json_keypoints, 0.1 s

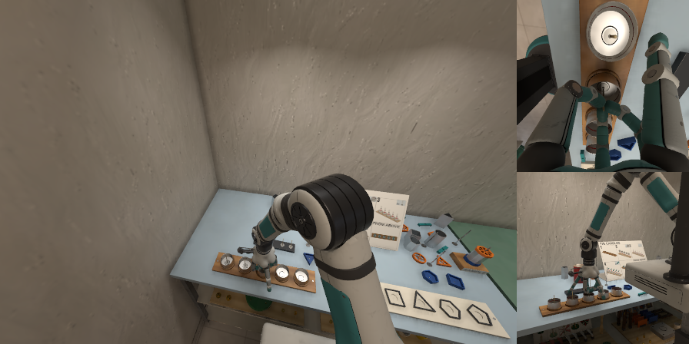R 404 253 899, 1 -2 -100, 67 -75 2, 1, tips 0 -8 132, 96 -31 142, 6 8 132, -6 7 133, -89 -29 145. Base. Camera 27 206 1709, 79 15 -59, 19 -98 0
{"arm": {"points": [403.5, 256.4, 1018.7, 397.0, 261.4, 898.5, 411.3, 245.4, 899.0], "thumb": [0.0, -7.6, 132.0], "index": [96.5, -31.0, 142.4], "middle": [6.1, 7.5, 132.5], "ring": [-5.7, 6.8, 133.0], "little": [-89.0, -29.2, 145.0]}, "base": [0.0, 0.0, 0.000]}

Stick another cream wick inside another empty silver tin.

{"arm": {"points": [403.6, 256.2, 1018.1, 394.4, 264.3, 897.8, 414.2, 242.2, 898.5], "thumb": [0.0, -13.2, 132.0], "index": [100.2, -32.4, 139.6], "middle": [9.1, 11.5, 132.5], "ring": [-8.7, 10.8, 133.0], "little": [-95.6, -31.2, 142.0]}, "base": [0.0, -0.1, 0.000]}
